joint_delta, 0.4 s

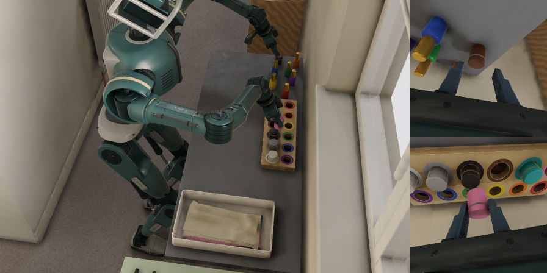R joints 95 17 -104 94 -113 65 -110, 536 2 101, 45 13 -88, -26 97 1, 33. L joints 74 81 -85 106 62 -62 52, 483 462 74, 44 17 -88, -34 94 1, 50. Torso joints 373. Base. Camera 491 -1268 1399, -12 65 -75, 98 19 0

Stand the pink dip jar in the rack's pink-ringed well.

R493423508453500506503468 B500500500
